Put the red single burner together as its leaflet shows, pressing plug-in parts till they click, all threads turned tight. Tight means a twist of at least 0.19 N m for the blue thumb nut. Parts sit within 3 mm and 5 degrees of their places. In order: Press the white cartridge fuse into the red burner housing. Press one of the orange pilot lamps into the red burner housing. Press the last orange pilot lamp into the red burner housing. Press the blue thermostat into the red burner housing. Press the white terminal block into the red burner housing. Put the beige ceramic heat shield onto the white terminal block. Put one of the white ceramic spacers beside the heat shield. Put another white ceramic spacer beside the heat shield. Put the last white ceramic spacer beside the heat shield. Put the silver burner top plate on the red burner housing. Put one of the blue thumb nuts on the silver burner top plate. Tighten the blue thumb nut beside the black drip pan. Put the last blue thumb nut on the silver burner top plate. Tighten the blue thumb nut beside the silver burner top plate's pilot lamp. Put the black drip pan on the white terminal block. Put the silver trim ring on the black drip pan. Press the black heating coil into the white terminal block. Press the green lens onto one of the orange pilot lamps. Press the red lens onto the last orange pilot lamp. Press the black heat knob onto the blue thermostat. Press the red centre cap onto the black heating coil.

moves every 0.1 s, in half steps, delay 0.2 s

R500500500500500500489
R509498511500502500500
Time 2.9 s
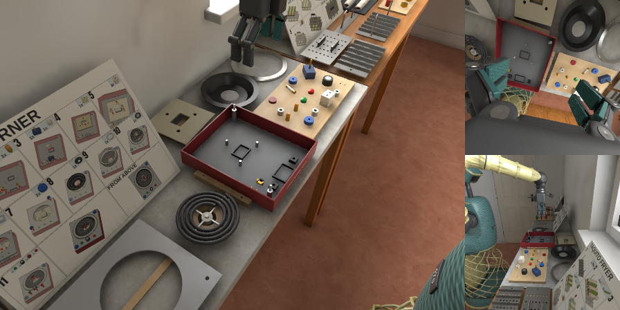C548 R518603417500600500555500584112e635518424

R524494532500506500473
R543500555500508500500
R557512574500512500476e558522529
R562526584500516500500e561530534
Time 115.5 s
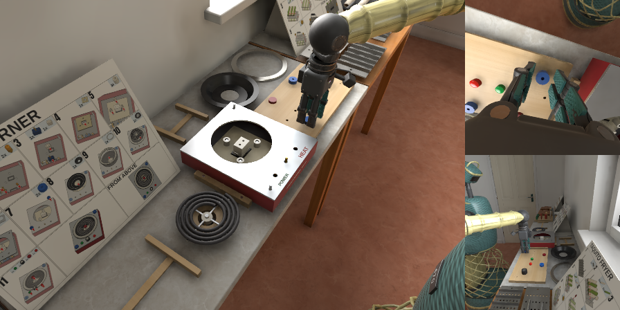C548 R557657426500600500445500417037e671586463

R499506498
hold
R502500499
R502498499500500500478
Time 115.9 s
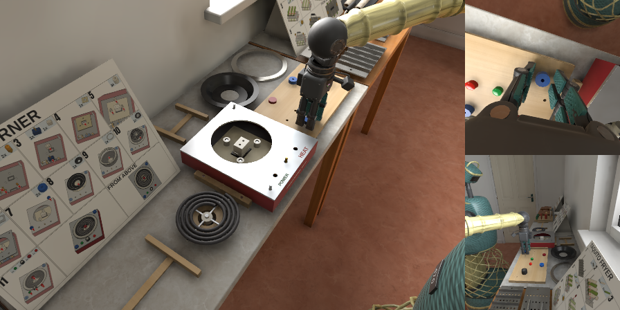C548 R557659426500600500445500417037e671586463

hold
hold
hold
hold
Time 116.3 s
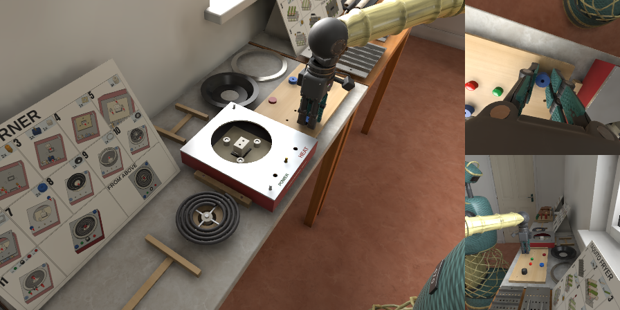C548 R557659426500600500445499417022e671586463

hold
R497474500500498500491
R493448500500494500500e498488497
R479426499502486499500e483476498
R462418499502478499500
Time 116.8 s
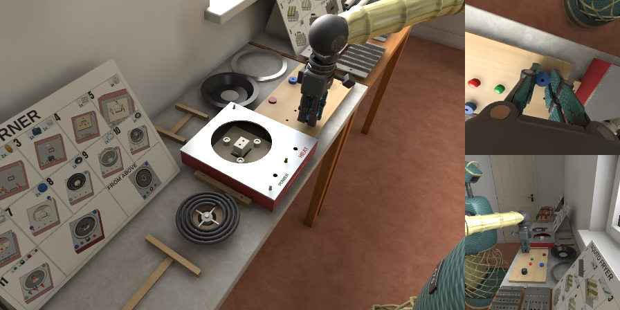C548 R557655426500600499446499416022e671586463

R438426502500474500500
R421442503500472500500
R407462504500470500500
R400478504500470500500e404472493
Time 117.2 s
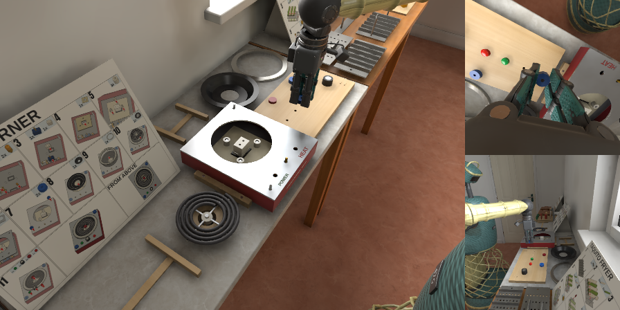C548 R547639426500600500460500408022e664579462

R398490505501472502500e404484493
R400494504501472502500e407488491
R407498504501476502500
R416502502500480503500
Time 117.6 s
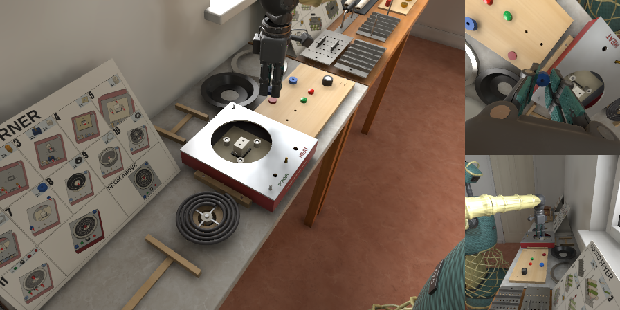C548 R526635427501600500481500402022e644572460

R441506502500488503500
R464510502501494502500
R481512502
R491508502
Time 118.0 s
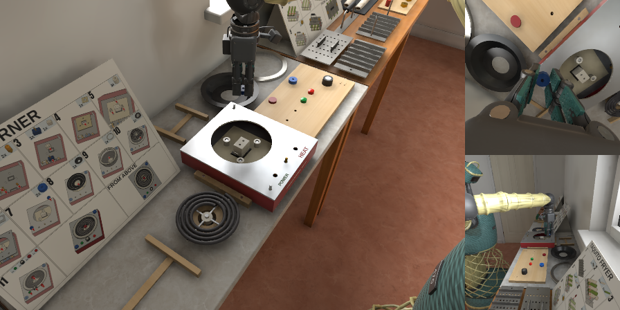C548 R510636428501600500493500400022e628570457

R497504500
hold
hold
hold
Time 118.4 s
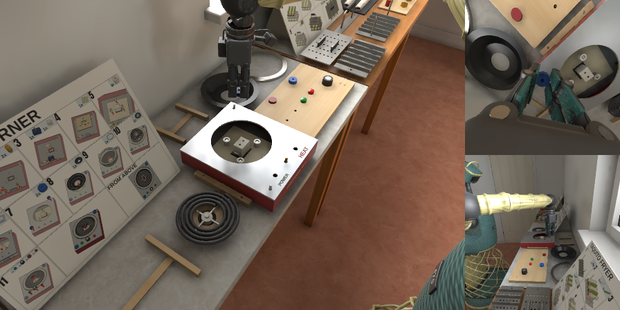C548 R509637428500600500494500400022e625570457

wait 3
R493510500500498500500
R486522501
R486530501e485516504
R490530500e491516505
R496528498e492514503
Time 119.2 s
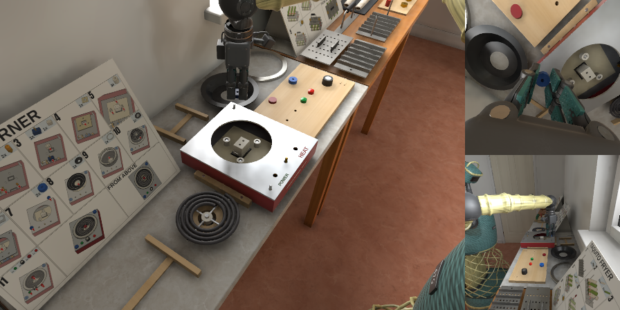C548 R507640428500600500495500400022e624571457

R499526498
R499520498
R500514500
R500508500
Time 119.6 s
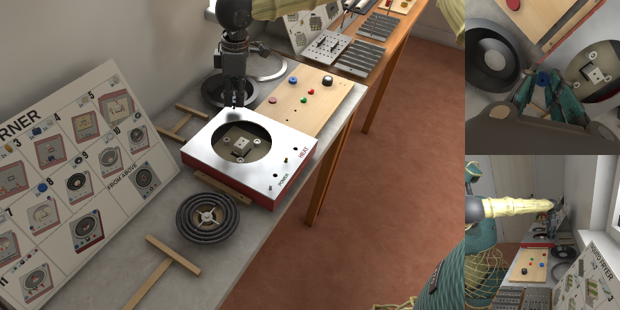C548 R506646428500600500495500400022e622574458

R500506500
R500502500
hold
hold
